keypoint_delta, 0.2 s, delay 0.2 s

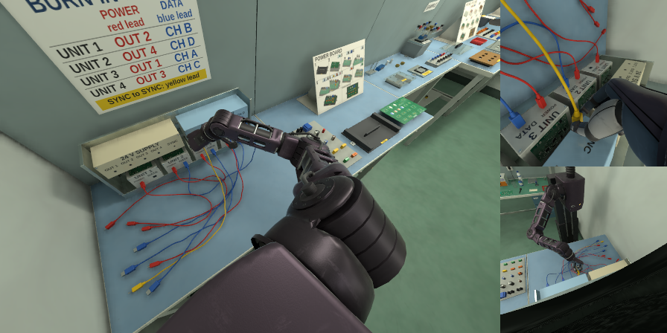R -194 496 457, -24 68 70, -81 26 -53, 2, tips 14 29 104, 14 50 106, 5 38 52, -9 36 47, -18 35 43. Base. Head -45 55. Camera 1525, 0 82 57, 100 0 0

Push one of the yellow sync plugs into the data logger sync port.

R503498503488500496496498500t501515495i503484494m500500500r500500500l500500500 B500500500 E500500
